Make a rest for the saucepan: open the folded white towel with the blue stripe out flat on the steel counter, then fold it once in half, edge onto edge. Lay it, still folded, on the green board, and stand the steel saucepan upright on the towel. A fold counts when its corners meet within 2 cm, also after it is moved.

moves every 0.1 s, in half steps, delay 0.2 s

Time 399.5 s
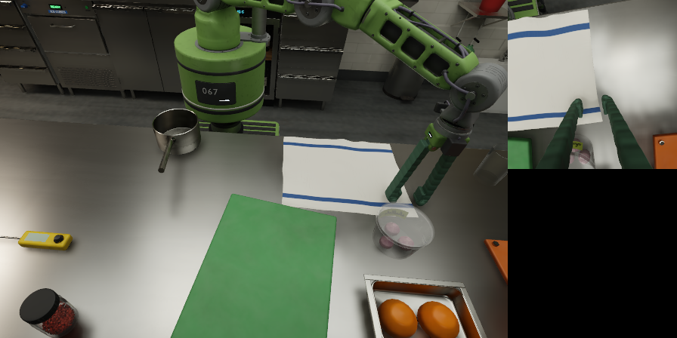C545 R603649373497600500600503493052e540548441

hold
R497502500500500500460
R497502500500500500490
R500502500500500500490
R502504501500500500491
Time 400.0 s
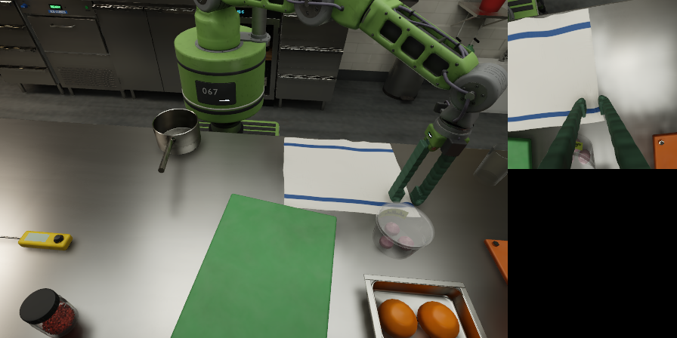C545 R603649373497600500600503493028e540547441

R502504501500500500495
hold
R500504500502500501492
R500502500502500501493
R500502500500500500500
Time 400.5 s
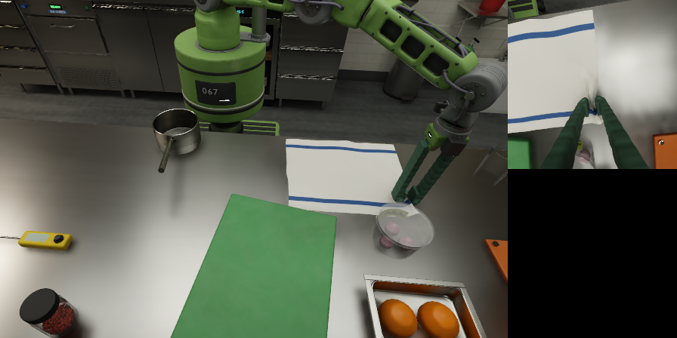C545 R603649373497600500600503493013e540547441

hold
R500502500500500500495
hold
hold
hold
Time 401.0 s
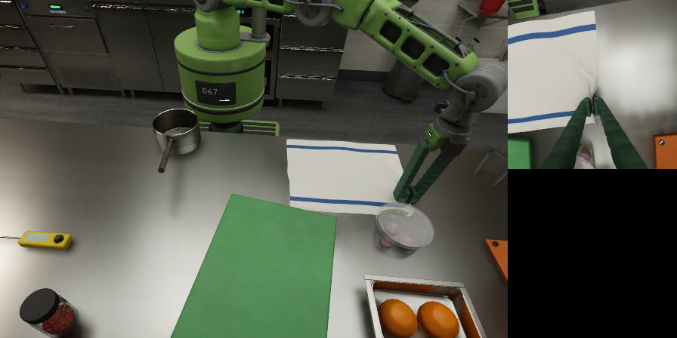C545 R603649373497600500600503493003e540548441

hold
hold
hold
hold
R498492499501500491500
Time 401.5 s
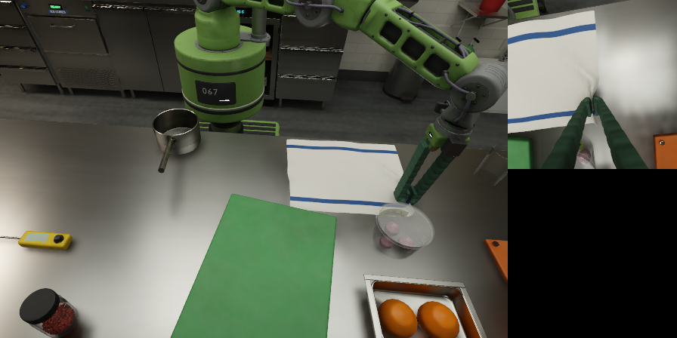C545 R603649373497600500600503493002e540548441

R493482500500500483500
R486466500500500473500
R482454502499500467500
R474454502501500464500
R466466503501500464500
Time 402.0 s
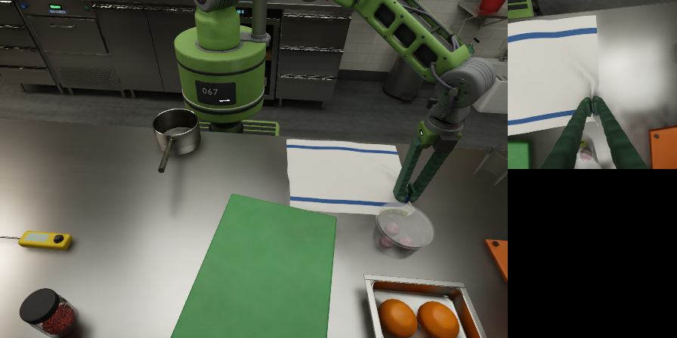C545 R602645373508600500599492493002e534530441

R459478503501500464500
R452488503501500464500
R447492502501498464500
R444494500503498465500
R431498500502500477500
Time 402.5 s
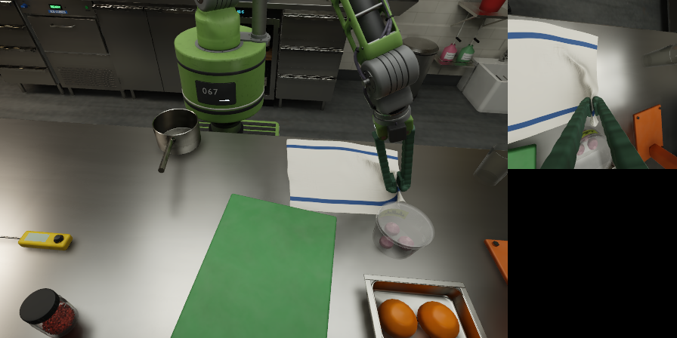C545 R592636374542591498591458493002e515505441

R417500500500500490500
R407502503
R404506503
R412510504502498501500
R420514502
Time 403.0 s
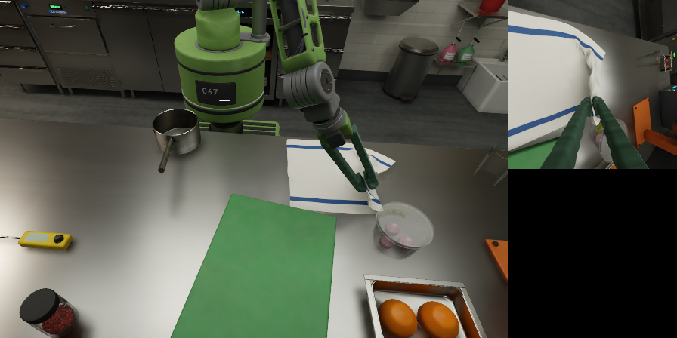C545 R571636374558582498581442493002e499498437

R431516500
R440516502
R447518502
R447522502
R451522500
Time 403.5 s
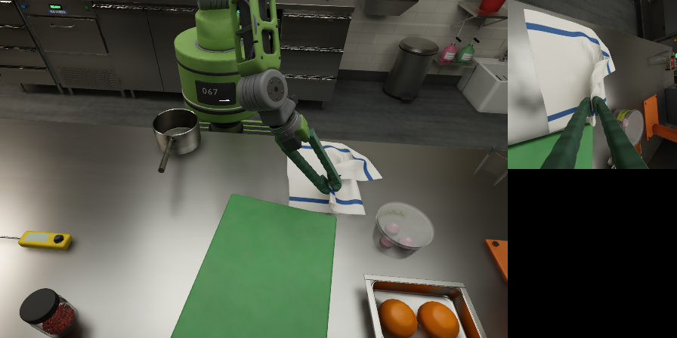C545 R550639375558582499581442494002e487497435

R458518500
R474510502
hold
hold
hold
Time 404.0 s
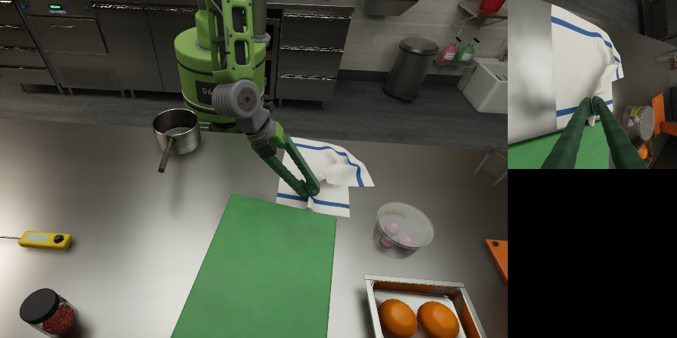C545 R538644375558582499581442494002e481499432

hold
hold
hold
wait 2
R492494501496506499500
R481490506492510501500
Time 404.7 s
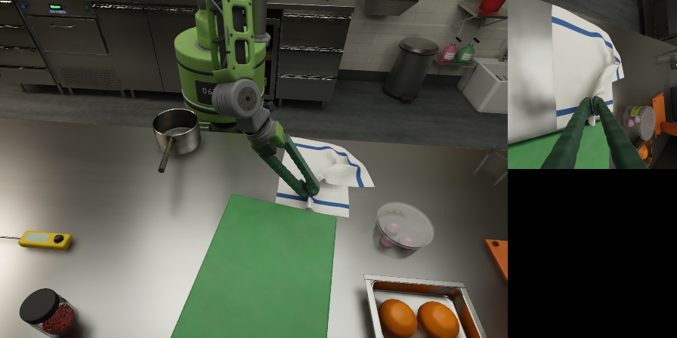C545 R538644375557582499582443494002e481499432

R474490513493512503500
R472498512497512500500
R472508512501510498500
R476512513506508499500
R486508510
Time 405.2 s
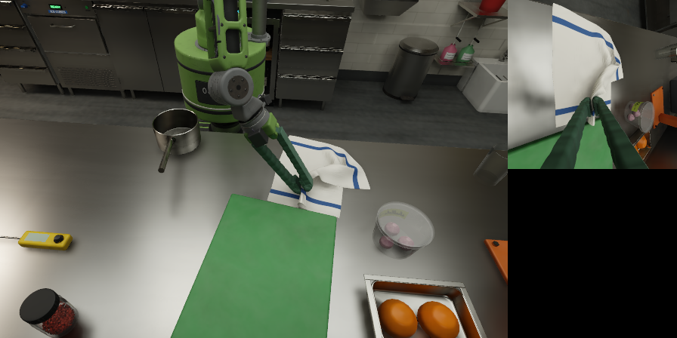C545 R533643377556582490581443489002e479493436

R496504502
hold
hold
hold
hold
